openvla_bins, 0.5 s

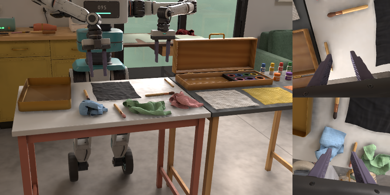R -228 -112 1610, 7 99 8, 94 -10 34, 53. L 88 -212 1896, -3 94 34, -97 6 -25, 50. Base. Camera 618, 3 -94 -35

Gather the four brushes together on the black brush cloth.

174 172 125 116 127 124 79 168 157 178 129 127 128 79 128 128 128
